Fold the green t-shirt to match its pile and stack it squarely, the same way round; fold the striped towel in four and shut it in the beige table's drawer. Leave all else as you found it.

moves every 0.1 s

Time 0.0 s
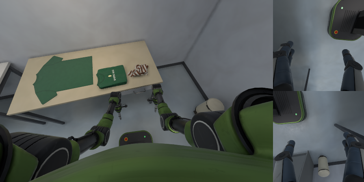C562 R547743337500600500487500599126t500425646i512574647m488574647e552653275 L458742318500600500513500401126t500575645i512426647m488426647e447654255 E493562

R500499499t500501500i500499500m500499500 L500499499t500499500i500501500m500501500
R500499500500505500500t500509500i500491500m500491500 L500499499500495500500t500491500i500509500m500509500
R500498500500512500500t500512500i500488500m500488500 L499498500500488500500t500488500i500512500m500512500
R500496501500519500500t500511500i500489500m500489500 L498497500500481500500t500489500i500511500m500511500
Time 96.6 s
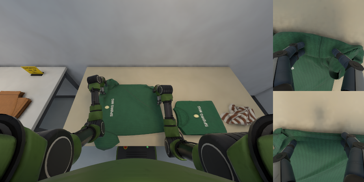C558 R546697355500600500529500404121t500430645i512568646m488569647e555657253 L423697377500600500509500600073t500546645i512455647m488455647e439652275 E500557

hold
hold
hold
L501500499
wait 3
L500500500
hold
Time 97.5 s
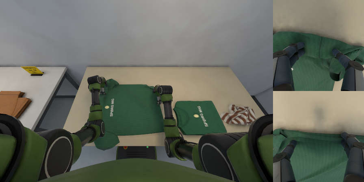C558 R546698355500600500529500404121t500430645i512568646m488569646e555657253 L423698377500600500509500600073t500546645i512455647m488455647e439652275 E500557

hold
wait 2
R504500499500501500500 L496500500
R507500499 L491500501
R509500500 L487500502
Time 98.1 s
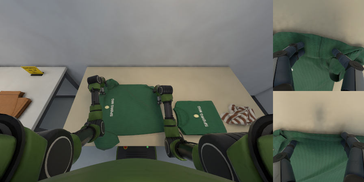C558 R547698356500600500528500404121t500430645i512568646m488569646e556657253 L422698377500600500509500600073t500546645i512455647m488455647e438651276 E500557

R510500500 L485500503
R510500500500501500500 L484500503
R510500500 L485500502
R510499500 L485500502
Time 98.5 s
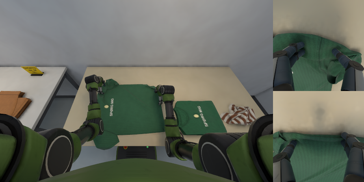C558 R550698356500600500527500404121t500430645i512568646m488569646e556657254 L417698379500600500509500600074t500546645i512455647m488455647e437651277 E500557

R510499500 L485499502
R510500500500501500500 L485500503
R509500500 L485500502
R510500500 L485500502
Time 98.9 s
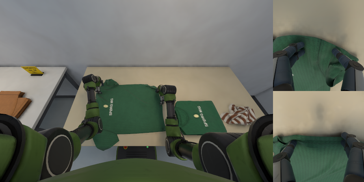C558 R553698356500600500526500403121t500430645i512568646m488569646e556657254 L412698380500600500509500600074t500546645i512455647m488455647e435650279 E500557

R510499500 L485500502
R510499500500501499500 L485500503
R510499500 L485500503
R510500500 L484500502
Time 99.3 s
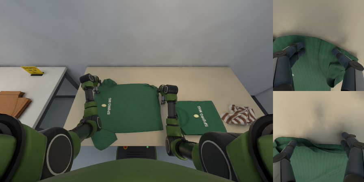C558 R557698356500600500525500403121t500430645i512568646m488569646e557657254 L407698381500600500509500600074t500546645i512455647m488455647e433648281 E500557

R510500500500501500500 L485500502
R509500500 L485500502
R509499500 L485500502500500500500i500501500
R510499500501501500500 L485500502
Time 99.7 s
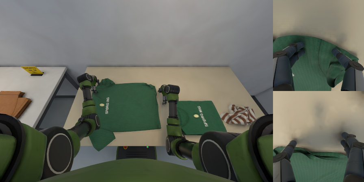C558 R560698357500600500525500403121t500430645i512568646m488569646e557657255 L402698382500600500509500600074t500546645i512455647m488455647e430647283 E500557

R510499500 L485500502
R510500500500501500500 L485500503
R510500500500501500500 L485500503
R510500501 L485500502
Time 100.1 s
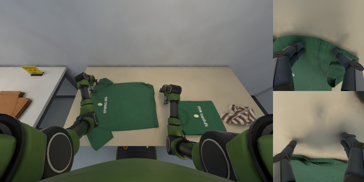C558 R563698357500600500524500403121t500430645i512568646m488569646e557657255 L397698383500600499508501600073t500546645i512455646m488455647e428646285 E500557

R509499500 L486500502m500499500
R506499500 L490500501
L494500501
hold
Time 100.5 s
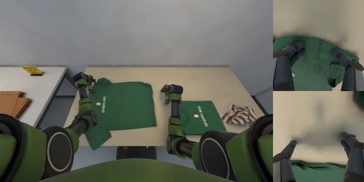C558 R565698357500600500523500403121t500430645i512568646m488569646e558657255 L394698383500600499508501600074t500546645i512455646m488455647e426644286 E500557

hold
L500500499
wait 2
R497494498500498500500t500509500i500491500m500491500
R493489497500495500500t500513500i500488500m500487500
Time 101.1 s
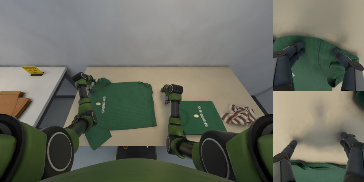C558 R565697357500600500524500403112t500435645i512564647m488564647e558657255 L393698383500600499508501600074t500546645i512455646m488455647e426644287 E500557

R490485497500492500500t500513500i500488500m500488500
R488485496500491500500t500512500i500488500m500488500
R486489496500488500500t500512500i500488500m500488500
R482493496500485500500t500512500i500488500m500488500
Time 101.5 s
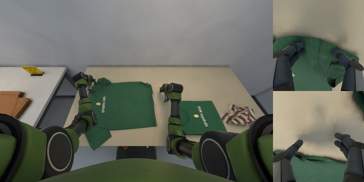C558 R561693356500600500535500406081t500450645i512549647m488549647e558657256 L393698383500600499508501600074t500546645i512455646m488455647e426644287 E500557

R480497496500483500500t500512500i500488500m500488500
R478499496500482500500t500512500i500488500m500488500
R478499495500482500500t500512500i500488500m500488500
R478500495500482501500t500512500i500488500m500488500
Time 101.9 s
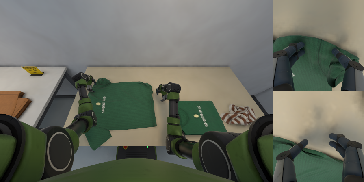C558 R554693355501600500553500415053t500465645i512535647m488535647e557657256 L393698383500600499508501600074t500546645i512455646m488455647e426644287 E500557

R478499495500482501500t500512500i500488500m500488500
R478500495499482501500t500512500i500488500m500488500
R478499496500482500500t500512500i500488500m500488500
R478500496500482500500t500504499i500497499m500497499
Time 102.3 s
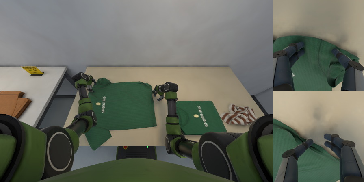C558 R546693353500600500570500428026t500479646i512521647m488522647e556657256 L393698383500600499508501600074t500546645i512455646m488455647e426644287 E500557

R477499495500481500500t500513495i500489497m500489497
R478500495500482500500t500502500i500498500m500498500
R478499495500482501500t500512497i500490498m500490498 Li500501501
R478500495500482501500t500497503i500501502m500501502 Lm500500501
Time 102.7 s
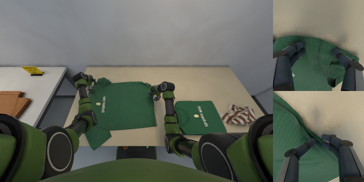C558 R539693352500600500583500444011t500487643i512515645m488515645e556657258 L393698383500600499508501600074t500546645i512455647m488455647e426644287 E500557

R478499495499482501500t500505499i500495499m500495499 L500501499
R479500496500483500500t500494502i500503501m500503501
R485499497500488500500i500502501 Li500501500
R492499498500493500500m500503501 Lm500500499
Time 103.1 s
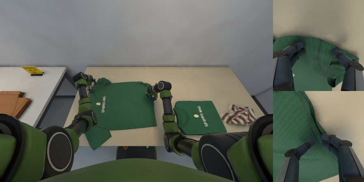C558 R533693351500600500592500460016t500483645i512516646m488516646e555656260 L393698383500600499508501600073t500546645i512455647m488455647e426644287 E500557

hold
hold
L501501499
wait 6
R500500499
R500504499
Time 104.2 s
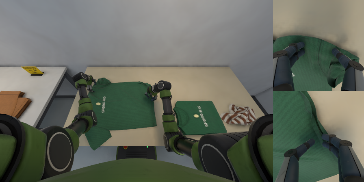C558 R532693351500600500592500461018t500482645i512517647m488517646e555656260 L394698383500600499508501600073t500546645i512455647m488455646e426644287 E500557

R500507499 Li500501500
R500510499
R500511500
R500511499 Lm500499501
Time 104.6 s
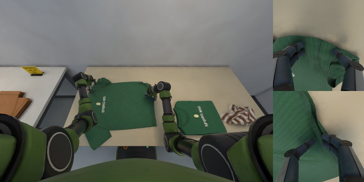C558 R532696351500600500592500461018t500482645i512517647m488517646e555656259 L394698383500600499508501600073t500546645i512455647m488455646e426644287 E500557

R500510499
R500507499
hold
hold
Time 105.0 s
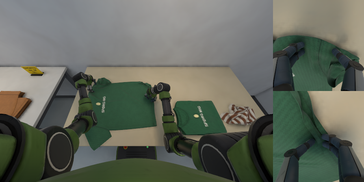C558 R532698351500600500592500461018t500482645i512517647m488517646e555656259 L394698383500600499508501600074t500546645i512455646m488455647e426644287 E500557

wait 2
Lm500500499
hold
Ri500501500
R501501499m500500501
R504501499
R508501498
R511501498i500501500
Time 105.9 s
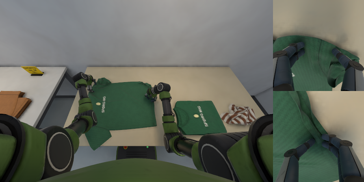C558 R533698351500600500592500461017t500482645i512517646m488516646e555656259 L394698384500600499508501600073t500546645i512455646m488455646e426644287 E500557

R513501497
R514501497m500503501
R514502497m500504501 Lm500499501
R514502497
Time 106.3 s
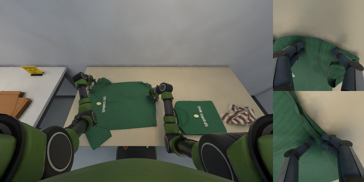C558 R537698350500600500592500461017t500481645i512517646m488514646e556657258 L394698383500600499508501600074t500546645i512455646m488455646e426644287 E500557

R514502496m500505501
R514502496m500506502
R515502496i500502501
R514502497m500507502
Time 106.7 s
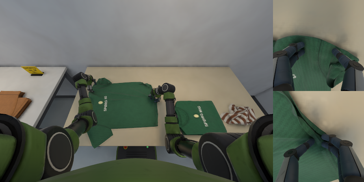C558 R541698350500600500592500461018t500481645i512517646m488515646e556657257 L394698384500600499508501600074t500546645i512455646m488455647e426644287 E500557

R515502497t500501500 Li500500501
R515502496t500502500m500507502
R515502496i500503501m500506502
R515502496m500505502 L500502499
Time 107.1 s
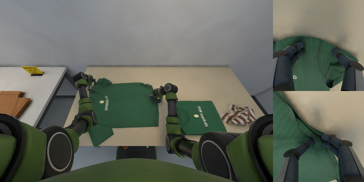C558 R545698349500600500592500461021t500480646i512517646m488519647e557657257 L394698384500600499508501600074t500546645i512455647m488455647e426644287 E500557

R515502496t500504499m500504501 Lm500500499
R515503496m500503501
R515503497t500505499i500501500
R516503497t500506499i500499500m500502501 Li500501500
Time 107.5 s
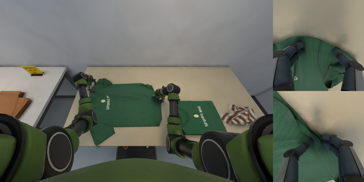C558 R549698348499600500592501461023t500479646i512519647m488519647e558657257 L394698384500600499508501600074t500546645i512455647m488455646e426644287 E500557

R515503497
R513503497t500508498 Lm500501500
hold
Rt500509498m500501501 Lm500501501
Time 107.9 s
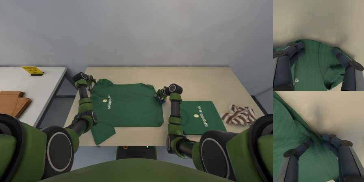C558 R553698348499600500592501461022t500479646i512518647m488519647e558657256 L394698384500600499508501600074t500546645i512455647m488455646e426644287 E500557

Rt500509497m500501500 Lt500501500
Rt500509497
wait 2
Rt500508498 Li500500499
R502502498500500500500 Lm500501501
Rt500507498
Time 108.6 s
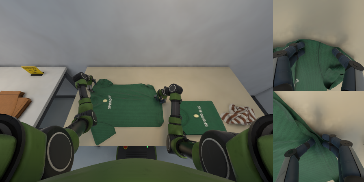C558 R553699348500600500592501461017t500483645i512518647m488518646e558657256 L394698384500600499508501600074t500546645i512456646m488455646e426644287 E500557

hold
Rt500505498m500502501
Li500499500
Li500499501
R502502499t500504499m500502501
hold
Rt500503499 Lm500502500
R502501499t500501499i500502499m500504501 L500500499
R500495499t500500499 L500495499
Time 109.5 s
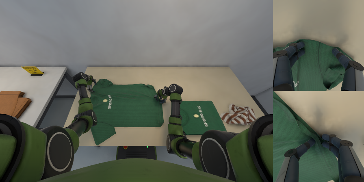C558 R553699348499600500592501461018t500482645i512518646m488517646e558657256 L394698384500600499508501600074t500546645i512455647m488455647e426644287 E500557

R498489499t500498500i500504500m500507502 L501489499
R496484499t500498499m500507501 L502483499
R496481499500501500500t500494501i500503501m500503500 L504480498t500499500i500501500m500501500
R502482501500506500500i500502500m500500499 L509481493m500499500
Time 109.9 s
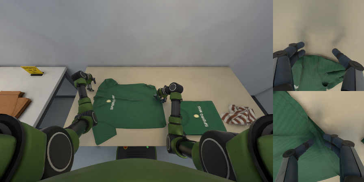C558 R552694347500600500592500461026t500479645i512522647m488524647e558657256 L394693383500600500508500600073t500546645i512455647m488456647e427645286 E500557

R509484502500510500500t500495501i500503500m500501499 L514484489500501500500m500501500
R515486504500514500500m500501499 L518486485500502500500t500495500i500504500m500504500
R517486504500515500500t500497500i500503500m500503500 L520486484500503500500t500498500i500503500m500501500
R518486504500516500500m500502500 L521486484500503500500t500493500i500505500m500505500
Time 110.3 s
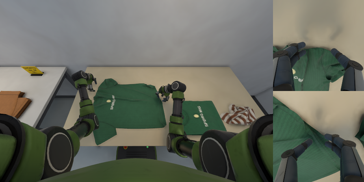C558 R556689349500600500585500447033t500475645i512524647m488525647e558657257 L400688379500600500511500599068t500543645i512458647m488458647e429647282 E500557

R518486504500516500500t500497500i500503500m500503500 L520486484500503500500t500499500i500500499m500501500
R517486504500516500500 L520486484i500501500
R517486505500516499500t500497500i500503500m500503500 L519486484500502500500t500501500
R517486505500516499500 L520486484500502500500i500501500
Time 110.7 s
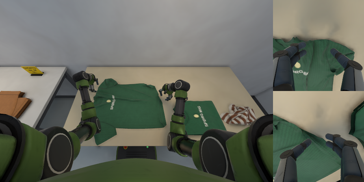C558 R562684351500600500574500433038t500472645i512527647m488527647e559656258 L406684374500600500513500599065t500541645i512459647m488460647e432650278 E500557

R517486505500516499500t500497500i500503500m500503500 L520487484500503500500t500499500m500501500
R518486504500516500500 L520487484500503500500t500496500i500503500m500503500
R517486504500516500500t500497500i500503500m500503500 L519486484t500499500i500501500m500501500
R517486504500516500500 L520486484500502500500t500494500i500505500m500504500
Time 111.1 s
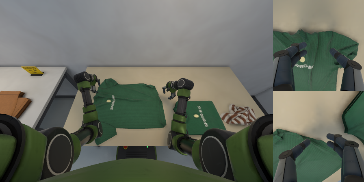C558 R568680352500600500560500420044t500469645i512530647m488530647e560656260 L413680369499600501516499599061t500539645i512460646m488461647e435652274 E500557

R517486505500516500500t500497500i500503500m500503500 L520486484500502500500t500499500i500501500m500501500
R517486505500516499500 L519487483500503500500t500496500i500503500m500503500
R518486505500516499500t500497500i500503500m500503500 L519486484500503499500t500499500i500501500m500501500
R517486504501516499500 L519486484500503499500t500501500
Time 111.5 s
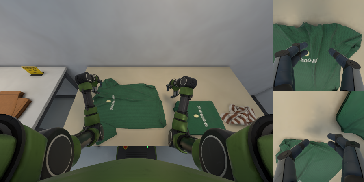C558 R573676354500600499544499410050t500466645i512533647m488533647e561656262 L419675364500600501519499598056t500536646i512463647m488463647e437653270 E500557

R517486504501516500500t500497500i500503500m500503500 L520486484t500499500m500501500
R517486504500516500500 L519486484500502500500t500501500i500501500
R516487504500515500500i500502500 L518488484500502500500
R511490503 L513491489500502500500
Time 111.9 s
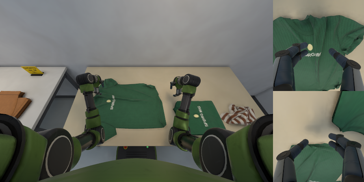C558 R579671356500600500528500404054t500464645i512535647m488535647e562655265 L425671359500600501521499598056t500537646i512463647m488464647e439655266 E500557

R506495501500506499500
hold
hold
hold
